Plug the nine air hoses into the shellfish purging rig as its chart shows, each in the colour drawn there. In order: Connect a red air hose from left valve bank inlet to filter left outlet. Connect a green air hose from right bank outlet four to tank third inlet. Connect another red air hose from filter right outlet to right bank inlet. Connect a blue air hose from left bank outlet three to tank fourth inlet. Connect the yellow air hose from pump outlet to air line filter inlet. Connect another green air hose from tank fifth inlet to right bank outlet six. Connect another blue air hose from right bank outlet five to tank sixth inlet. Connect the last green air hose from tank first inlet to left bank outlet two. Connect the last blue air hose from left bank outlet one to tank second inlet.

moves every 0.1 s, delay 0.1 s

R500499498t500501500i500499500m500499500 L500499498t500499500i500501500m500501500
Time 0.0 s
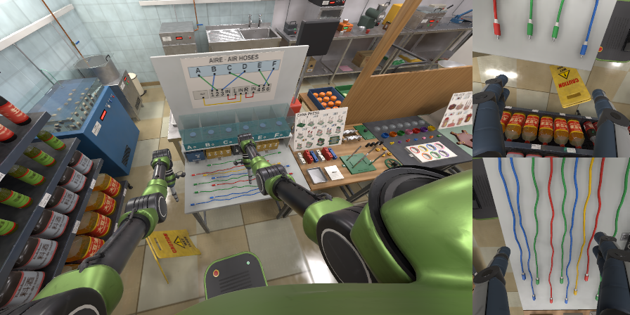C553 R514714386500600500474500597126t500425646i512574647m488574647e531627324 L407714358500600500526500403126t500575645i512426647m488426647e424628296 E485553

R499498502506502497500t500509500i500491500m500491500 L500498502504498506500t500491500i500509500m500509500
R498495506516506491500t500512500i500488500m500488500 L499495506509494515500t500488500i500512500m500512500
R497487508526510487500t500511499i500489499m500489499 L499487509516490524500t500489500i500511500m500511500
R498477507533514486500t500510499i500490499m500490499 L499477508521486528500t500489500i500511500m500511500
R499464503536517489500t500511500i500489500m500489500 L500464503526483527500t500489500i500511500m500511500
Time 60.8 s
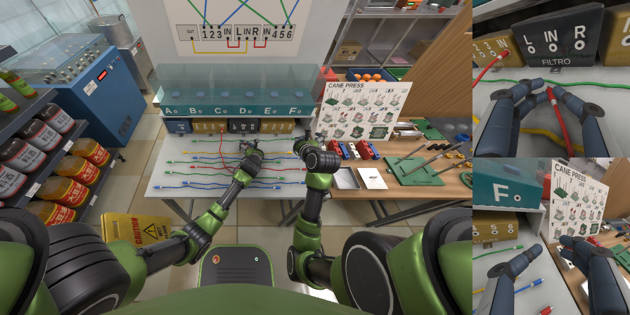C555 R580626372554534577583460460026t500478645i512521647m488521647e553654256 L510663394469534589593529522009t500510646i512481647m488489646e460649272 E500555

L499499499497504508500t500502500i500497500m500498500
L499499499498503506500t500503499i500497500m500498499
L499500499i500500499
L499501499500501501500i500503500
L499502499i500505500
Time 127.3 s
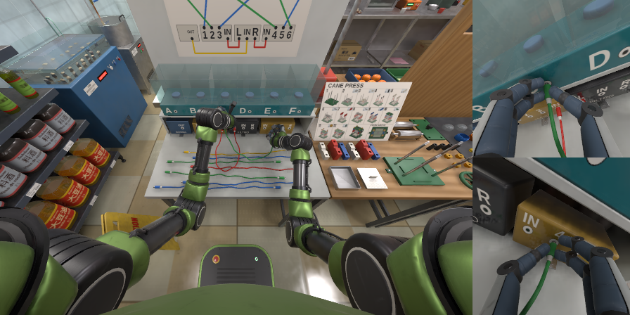C555 R549653410498538593586453521008t500489645i512520646m488510644e556649280 L485625410494544589587546482005t500505643i512481647m488485646e454641295 E500555

hold
hold
hold
R500499500t500509496m500485493 L499499500t500493497m500515494
Rt500503499m500495498 Lt500497499m500505498
Rt500499500i500501500m500501500 Lt500501500i500499500m500499500
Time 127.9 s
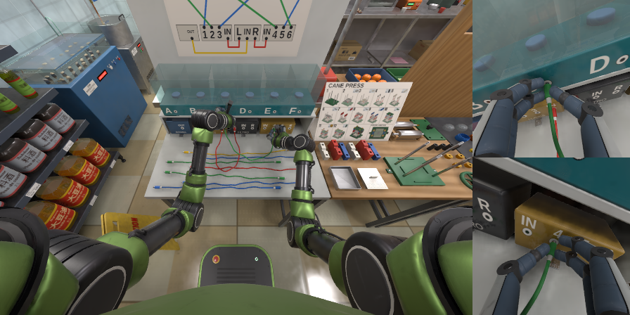C555 R549653409494537593590461522009t500489645i512520646m488510644e556649279 L484625409499545589591538482006t500506644i512481647m488485646e453642293 E500555

R500499499t500498500i500503500m500502500 L499500499t500502500i500497500m500498500
R500499498503501500500i500501500m500502500 L499501499503500500500t500502500i500498500m500498500
R500500497505501500500i500498500m500501500 L499501497506500500500i500501500
R500501494509503500500i500495500 L498502494511500500500i500504500
R500502492512503500500i500495500m500499500 L498502492516501500500i500504500m500501500
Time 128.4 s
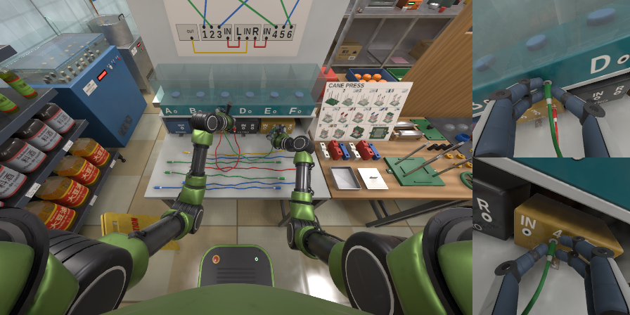C555 R549653408495534594590460519013t500486646i512520646m488513645e556649277 L484625409499541591591539484011t500508644i512479647m488482646e452643291 E500555

R499503491514504500500 L497504491518501500500i500503500m500503500
R499503492514504500500 L497504491519501500500t500500499
R499503493511503500500 L497503493516501500500
R500502495508502500500 L497502494512501500500
hold
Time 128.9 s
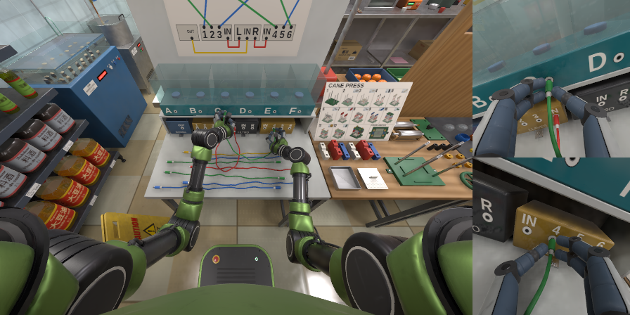C555 R549654406500517599591458507011t500486646i512516646m488512645e555652268 L483626406500518598591542492008t500509643i512483647m488484646e449648279 E500555

hold
hold
Lt500499500
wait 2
R499500499 L499500499
L498500499
Lt500499500
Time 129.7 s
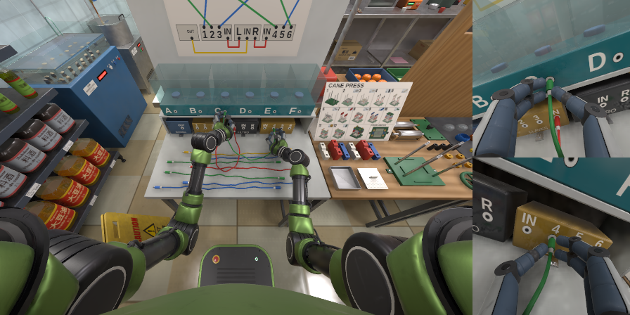C555 R549654405500514599591458506010t500486646i512516646m488512645e554652266 L483626406500514599591542494008t500509643i512483647m488485646e449649276 E500555

R499500499t500498500m500501500
Rt500496500m500503501
Rm500504501
Rm500503501
Rm500502501
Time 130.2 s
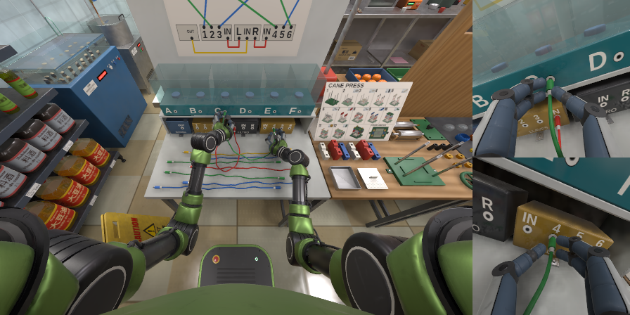C555 R549655405500514599591458506016t500483646i512516646m488515646e554652266 L483626406500515599591542494008t500509644i512483647m488485646e448650276 E500555

hold
Ri500501500m500501501 Lt500499501i500497500m500515495
Lt500493500
Li500498500
Lm500516494
Lt500494498m500519491
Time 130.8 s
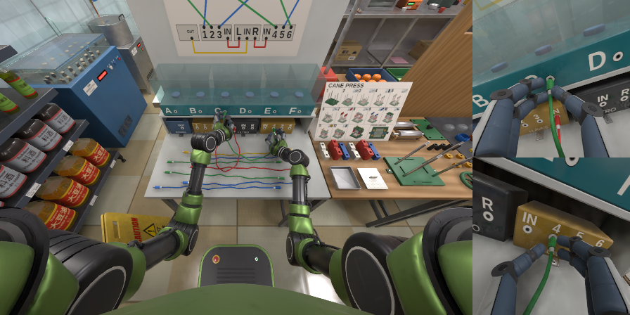C555 R549655405500514599591458506017t500483646i512517646m488516647e554652267 L483626405500515599590542493005t500508646i512481647m488491645e448650276 E500555

Lm500519490
Lt500493497
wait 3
Rt500513498i500503500m500484495
hold
Rm500488496
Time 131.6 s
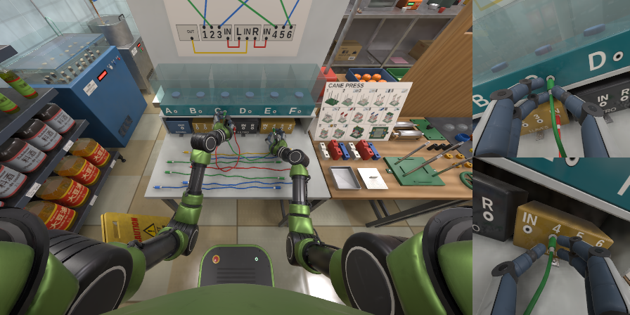C555 R549655406500514599591458506013t500485645i512517646m488513646e554652267 L483626405500515599590542493006t500509646i512481647m488492645e448650276 E500555

Rt500509497m500489495
Rt500511496m500482491
Rm500480489
hold
hold
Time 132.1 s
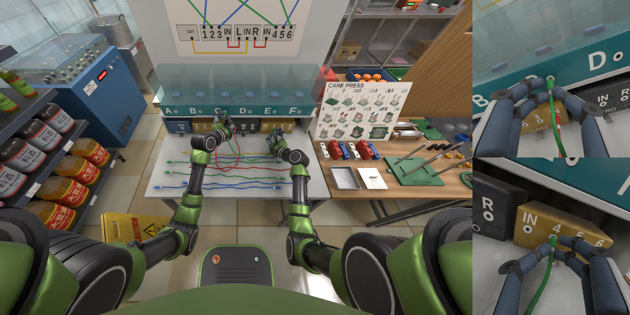C555 R549655405500514599591458506006t500491645i512520646m488508645e554652267 L483626405500515599590542493006t500509646i512481647m488492645e448650276 E500555

hold
hold
R498496501494501500500 L501495502492496500500
R498493502488503501500 L502492502485493499500
R499493503489503506500 L501491504485493494500
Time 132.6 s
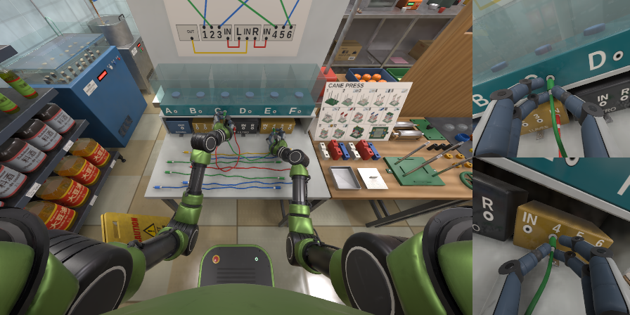C555 R549655406501516599591458506006t500491645i512520646m488508645e554652267 L483627405500516599590542493006t500509646i512481647m488492645e449649277 E500555

R501495505493502510500 L499495506491496490500
R501498509498500504500 L498499510497498496500
R500499513500500496500 L498501514500499504500
R499500518500500492500m500490496 L498502518501499508500
R500500522m500484492 L498502521
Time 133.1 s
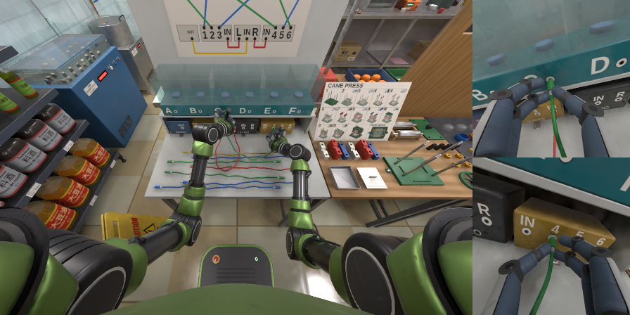C555 R549653407502526596593464508005t500492645i512520646m488508645e555651272 L483625408495530595593537493006t500509645i512481647m488492645e451647285 E500555

R501501521m500480490 L497502521
Rm500480489
R501500510m500480489 L497503510
R500499504 L498502503
R500499498 L498502498
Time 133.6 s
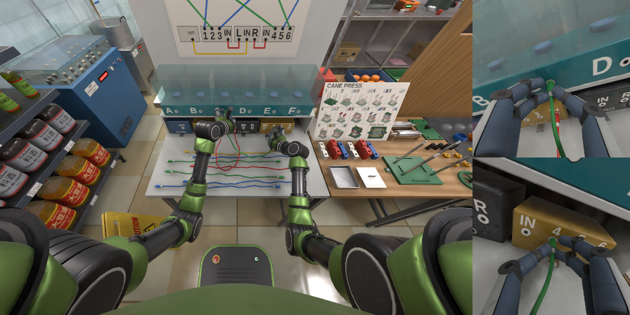C554 R549654411503527596591459508005t500492644i512520646m488509645e555651276 L483625411494529596591541494006t500509645i512481647m488492645e452646289 E500555

R500499494 L498501494
R500499494 L498501494
hold
hold
R499498497
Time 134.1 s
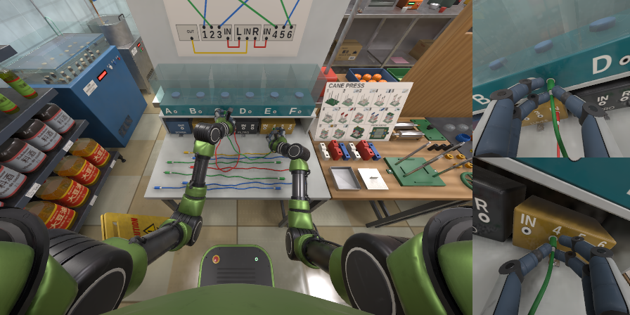C555 R549654406503526596591459508005t500492645i512520646m488509645e554651270 L483625406494529596591541494006t500510646i512481647m488493645e451647283 E500555

R499498497 Lt500491497
Rt500510496
hold
hold
hold
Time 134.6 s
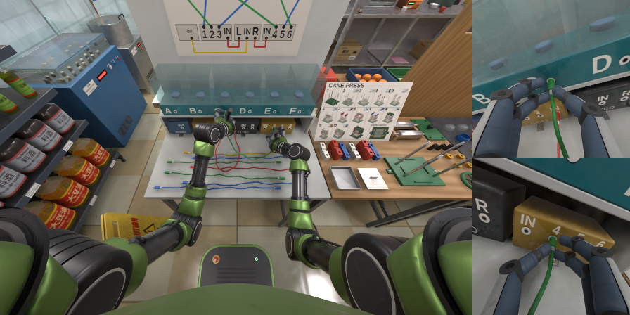C555 R549654406503526596591459508005t500492645i512520646m488508645e554651270 L483625406493528596591541494006t500510646i512481647m488493645e451647283 E500555

hold
hold
Rt500507497i500497500m500486493 Lt500494497i500503500m500512494
R499499500t500484500i500501500m500515502 L499500500t500513499i500499500m500484503
R499499502t500481499m500517502 L500500502t500516498i500498500m500480502
Rt500482499m500519502 Lt500516498m500480502
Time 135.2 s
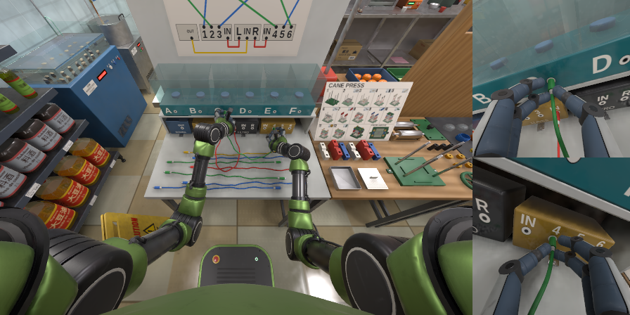C555 R549654406503526596591459508007t500490645i512519646m488509645e554651270 L483625406493528596591541494008t500512646i512482647m488492645e451647283 E500555

Rt500495500m500506501 Lt500505500m500494501
R500498498t500502501m500499500 L500498499t500499501m500501500
R500496494t500504501m500496500 L499496495t500497501m500504500
R500490487 L499491488
R500485480 L499487480
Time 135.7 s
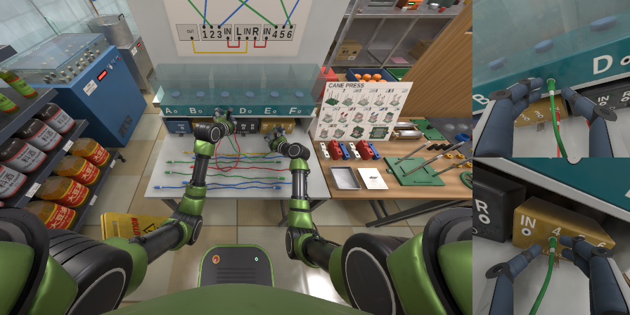C555 R549653406503526596591459508028t500477646i512521646m488522647e554651270 L483625407493529596591541494028t500524645i512479647m488477647e451647283 E500555

R504479472501501500500 L500486471500498500500t500499500
R508478467500503500500 L500488462499496500500
R511479467500509500500 L501491451499493499500
R512483469499516501500 L500493444499490499500
R512486471500521501500 L498495445500486499500
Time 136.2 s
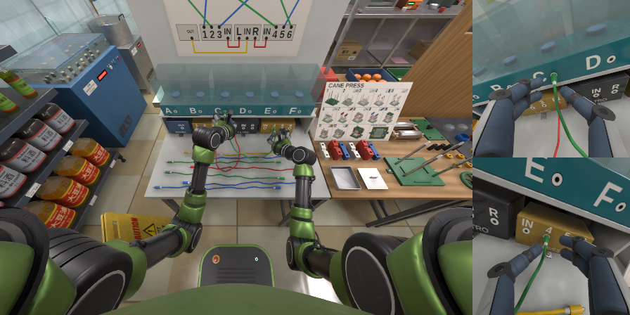C555 R551646396507526596591459505026t500478646i512521646m488521647e554653262 L483620395490529595591541497026t500522645i512479647m488479647e451649277 E500555

R513487472500523501500 L495497453499482499500
R513489472500524501500 L490500468499479498500
R515491472499524501500 L486504481499478498500
R516493472499524501500 L482508489499477498500
R517494472500524501500 L479511490499477498500
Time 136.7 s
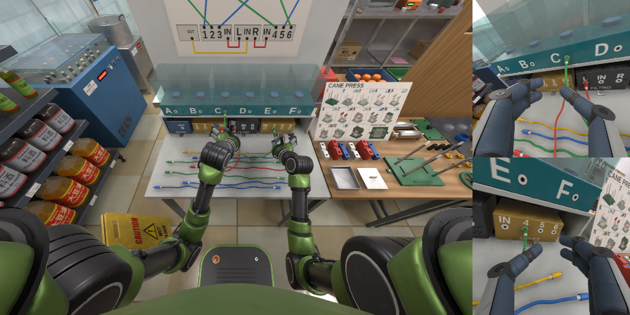C555 R558641384537528589589461476026t500478646i512521646m488521647e552654252 L480619377467531589590539520026t500522645i512479647m488479647e452652267 E500555

R517495472500524501500 L476514488499477498500
R517497472500524502500 L474517486499477499500
R517499473500523502500 L472520485499477499500
R518501475499524501500 L471522484499477498500
R518503476499524501500 L470524484499477498500
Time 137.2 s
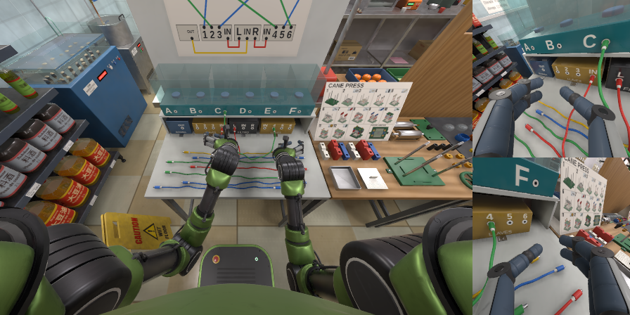C555 R566639372564529571576462447026t500478646i512521646m488521647e552654246 L469626372440533573579537548026t500522645i512479647m488479647e452652264 E500555

R517504477499524501500 L470526484499477498500
R516507478499524501500 L470527484499477498500
R516509480499524501500 L471527484499477498500
R515511483500524501500 L472527485499477498500
R514513485500524501500 L474527486498477498500
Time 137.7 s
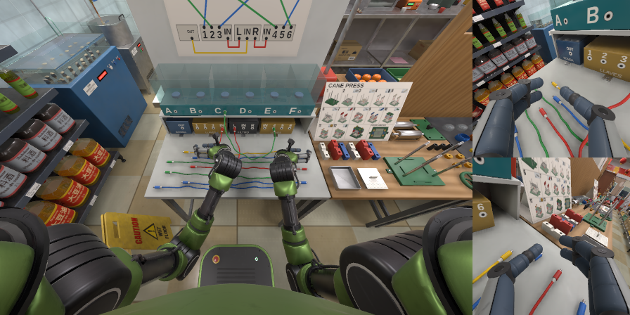C555 R574642362584532545554462425026t500478646i512521646m488521647e552654247 L456637365421536549560536571026t500522645i512479647m488479647e450653262 E500555

R513515487500523501500 L476527488498477498500
R511517489499523501500 L478526490499477499500
R510518492499523501500 L482523493499478499500
R507519495499521501500 L486520495499480499500
R505516497500517501500 L490515497499484498500
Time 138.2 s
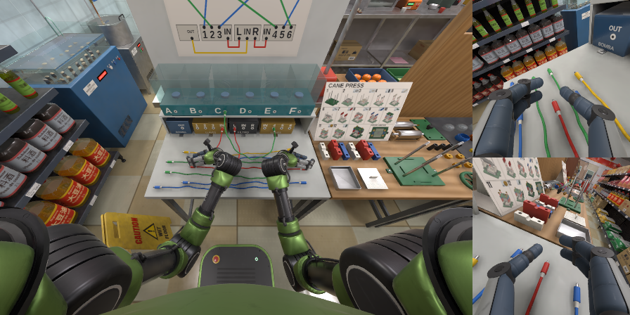C555 R580649356593533514526462411026t500478646i512521646m488521647e551654254 L446649359410539519534537587026t500522645i512479647m488479647e451652264 E500555

R503511498500512501500 L493511498499488499500
R502506498500507501500 L496506499500493499500
hold
L500500499
hold
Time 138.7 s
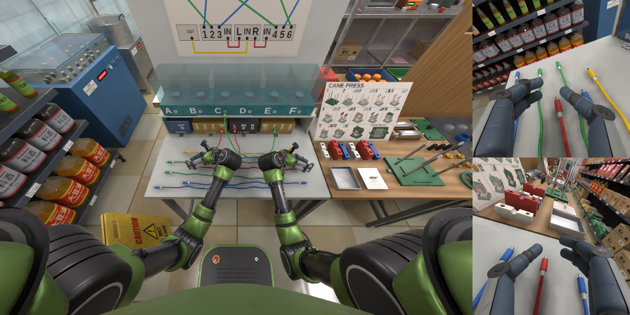C555 R581654355594534497511462408026t500478646i512521646m488521647e549653260 L443654358409541503519537591026t500522645i512479647m488479647e452651268 E500555

hold
R498506499t500501500 L502506499t500499500i500501500m500501500
R496512499t500509497i500494498m500494498 L504512499t500492498i500507498m500507498
R494518499500501500500t500504500i500497500m500497500 L505518499t500497500i500504500m500504500
R494519499t500506498i500495499m500495499 L505519500t500494498i500506498m500506498
R496517499t500515494i500488496m500488496 L504517500t500484494i500513496m500513496
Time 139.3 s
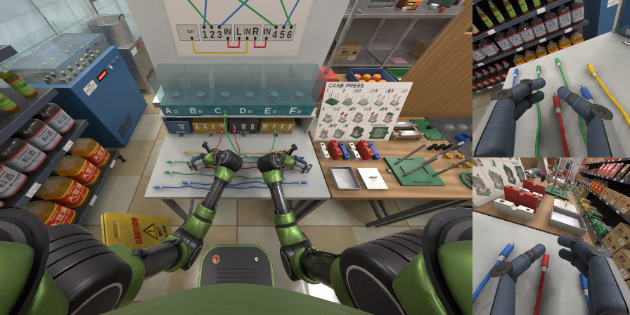C555 R580657355594534497511462408018t500483644i512517646m488518646e549653259 L444657358409541503519537591017t500517645i512483646m488483646e452651268 E500555

R497515499t500502500i500499500m500498500 L502515499500499500500t500497499i500502499m500502499
R499513499t500508497i500494498m500493498 L501513499t500493497i500506498m500506498
R499511499t500491504i500506503m500505503 L500512499t500509504i500493503m500493503
R500509499t500490504m500505502 Lt500509504
Rt500487505i500505502 Lt500511505m500493503
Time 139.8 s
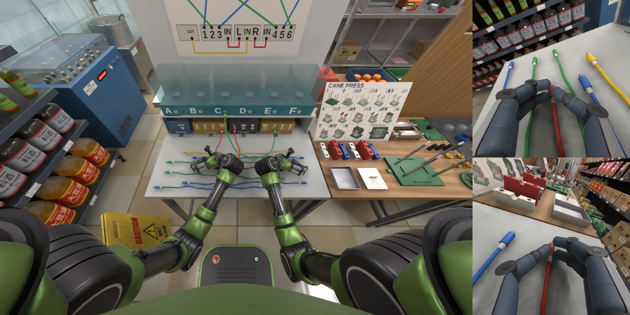C555 R579663355594534496510463408002t500492642i512511644m488511645e549654259 L445663359409540502518537591003t500509642i512490644m488489644e452652267 E500555

Rt500490504 Lt500509503m500497501
R501503500499500500500t500489503 L499503500t500508502m500499500
Rt500489503 Lt500509502
Rt500488503 Lt500501501i500496500m500509500
Lt500492500m500517494
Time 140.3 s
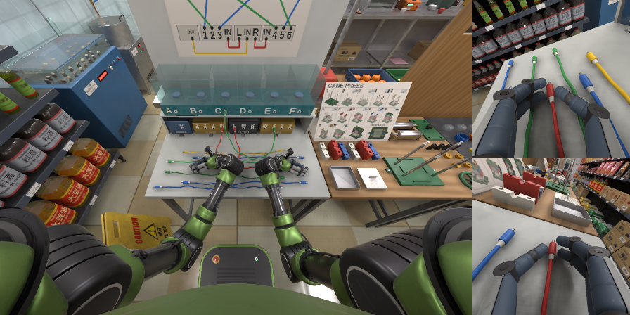C555 R579664356594534496510463408013t500486644i512516646m488516646e550654260 L445664359409541503519536591014t500515645i512484647m488483647e452652268 E500555

Rt500487503 Lt500482494m500516493
Lm500518492
Rt500486503 Lm500519491
Rt500486503 Lt500489495
Rt500485503
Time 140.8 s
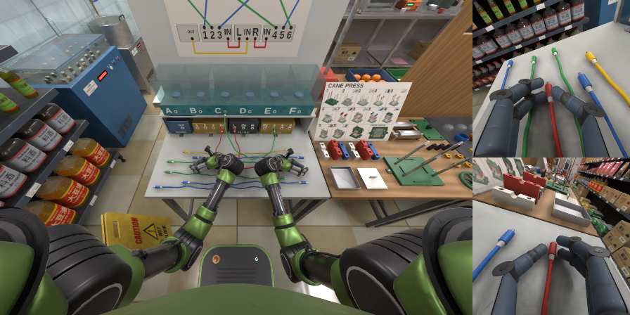C555 R579664356594534496510463408015t500485645i512516646m488516646e550654259 L445664359409541502519537591007t500508644i512480647m488487646e453652268 E500555

Rt500485504
R500504500t500485504
Rt500485504
hold
Rt500485503
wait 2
Rt500501500i500503500m500483494
Rt500519494
Rm500485494
Rt500516495m500484493
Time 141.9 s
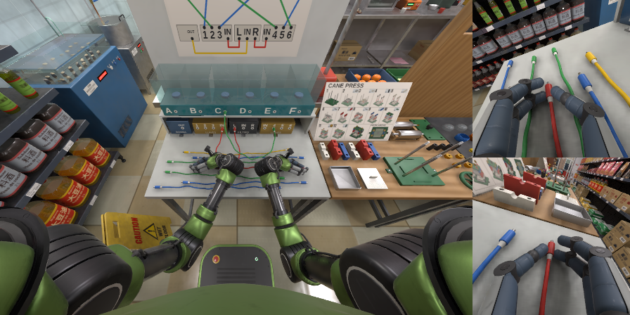C555 R579664356594534496510463408009t500489644i512519646m488510644e549654259 L445664359409540502519537591007t500508644i512480647m488487646e452652268 E500555

Rm500482492
Rt500514495
hold
Rt500515494
hold
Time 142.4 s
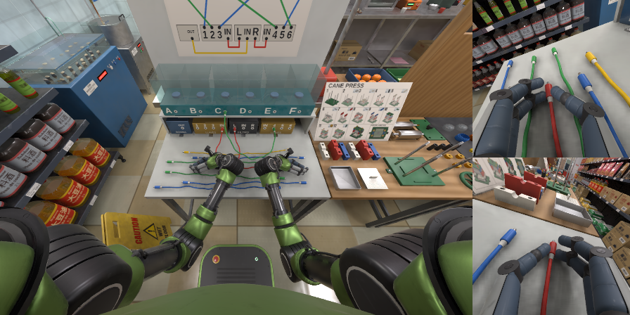C555 R579664356594534496510462408008t500491645i512519647m488511645e549654259 L445664359409541502519537591007t500508644i512480647m488487646e452652268 E500555

hold
R501496497 L499496497
R501489495 L499490496
R501481491 L499483492
R500475485 L500477486
R500471474500498500500m500482492 L500473475
R499468465500495500500 L500471466500502500500
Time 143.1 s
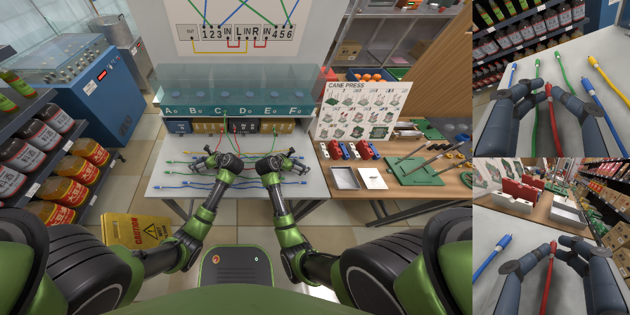C555 R579658352594534496510462408007t500491645i512519647m488512645e550654256 L445658356409541502519537591007t500508644i512480647m488487646e452652265 E500555

R499473463500491500500 L500474460500505500500
R498480467500487500500 L500478459500509500500
R498489476500488499500 L501485466500509501500
R499493484500490499500 L501491476500508501500
R500497492 L500496487
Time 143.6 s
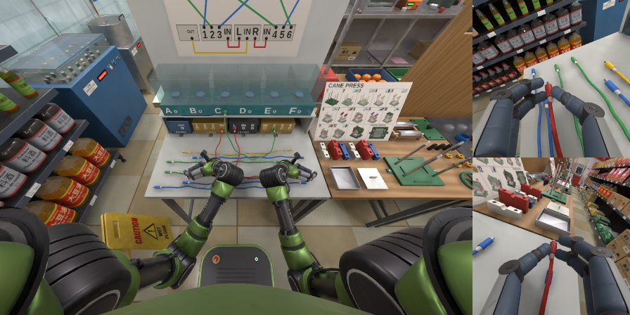C555 R578649340593535509522462410007t500491645i512519647m488512645e554654243 L445649342409541510527537589007t500508644i512480647m488487646e447654255 E500555

hold
hold
hold
hold
hold
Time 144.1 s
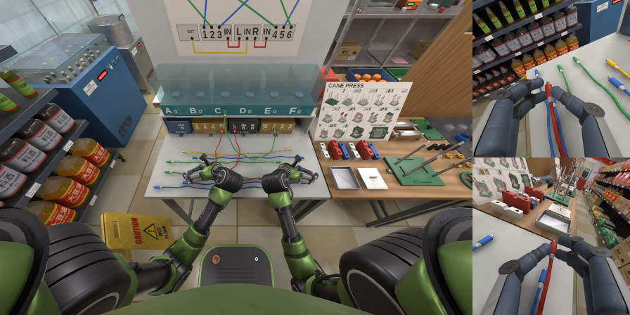C555 R578648338593534513526462411007t500491645i512519647m488512645e555654239 L446648339409540513530537588007t500508644i512480647m488487646e445654252 E500555

R500500498 L500500498
hold
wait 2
R498497502500497500500 L504496502500503500500
R497493504500494500500 L510491505500507500500
R495486508500489500500 L519484509500513499500
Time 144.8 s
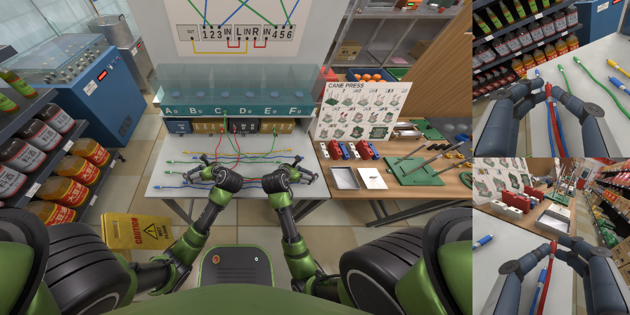C555 R578648338593534513527462412007t500491645i512519647m488512645e555654238 L446648339409540514530537588007t500508644i512480647m488487646e445654252 E500555

R493482511500486500500 L526479512500517500500
R491479515500483500500 L534476514500521500500
R489479518500481500500 L539477514500523500500
R488480520500479500500 L544480514500524500500
R487483521500479500500 L546483513500524500500
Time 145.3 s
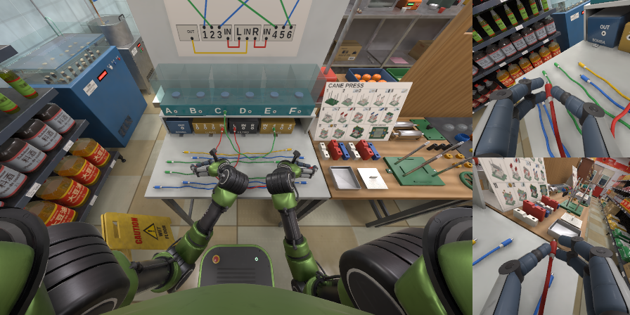C555 R575641344588534532544462419007t500491645i512519647m488512645e555654238 L457640345416540535551537578007t500508644i512480647m488487646e447654254 E500555

R487486521500479500500 L547487513499523500500
R487488522500479500500 L548490513499523500500
R486491523500479500500 L549494514500523500500
R486493524500479500500 L550497515500524500500
R486496524500479500500 L550501516500524500500
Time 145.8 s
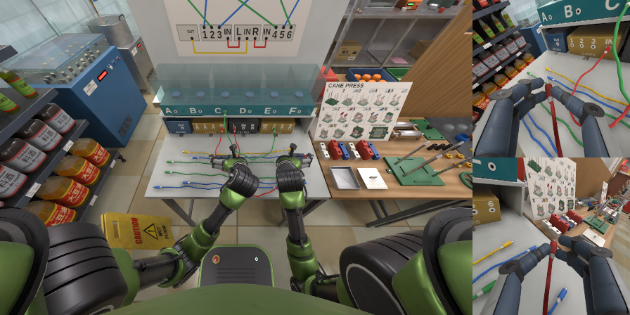C555 R569636355574534557567461436007t500491645i512519647m488512646e554654239 L478635352432541561574538556007t500508644i512480647m488487646e451653258 E500555

R486498524500478500500 L549503518499524500500
R486501524500478500500 L546506521500524500500
R486503525500479500500 L544508524500524499500
R486505525500479500500 L542510528500524499500
R486507525500479500500 L539512532499524499500
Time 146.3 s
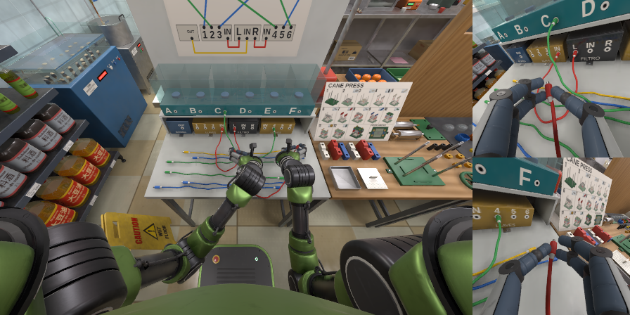C555 R563635366553534577583461460007t500491645i512519647m488512646e552654242 L499636360457541581588539527007t500508644i512480647m488487646e454652260 E500555

R487510525500479500500 L535515537499524500500
R488511525500479500500 L531517542500524500500
R489513524500479500500 L525520548500523500500
R489514524500479500500 L521521552500520499500
R490517523500479500500 L514521555500514499500
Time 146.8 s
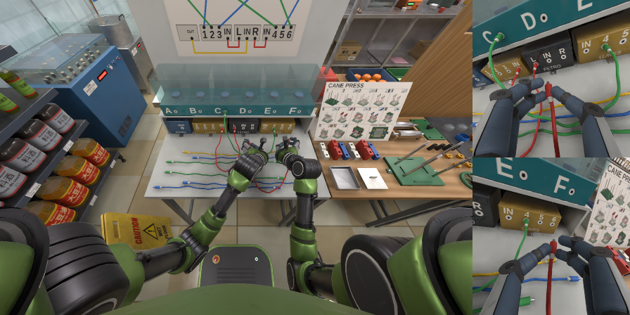C555 R557640377527535590591461487007t500492645i512519647m488512646e552654249 L516643377487541590592539495007t500508644i512480647m488487646e457651267 E500555

R491518524500479500500 L510520554500508499500
R491521524500482500500 L505516547500504500500
R492523525500487500500 L502513537
R492521522500492500500 L500509528
R494517517 L499506522
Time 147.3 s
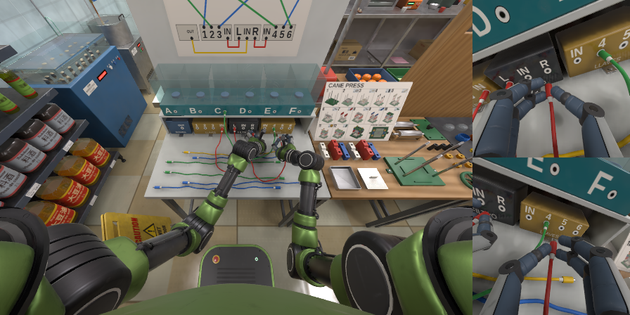C555 R553648388502535594591461513007t500492645i512519647m488512646e554654258 L521651398499542591591539483007t500508644i512480647m488487646e461646280 E500555

R496509509 L499503513
hold
hold
hold
hold
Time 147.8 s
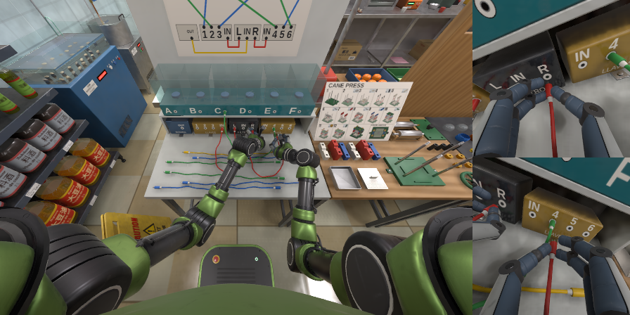C555 R551653392499535594591461516007t500492645i512519647m488512646e554653262 L521653404500542591591539483007t500508644i512480647m488487646e463644284 E500555

hold
hold
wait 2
L499498500
R499498500
hold
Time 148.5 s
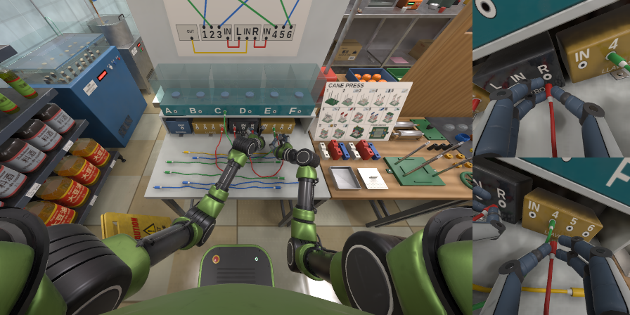C555 R551653393499535594591461516007t500492645i512519647m488512646e554653262 L521653404500542591591539483007t500508644i512480647m488487646e463644284 E500555

hold
hold
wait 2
L499499500500500498500
L499500502500499496500
L499500504500499493500
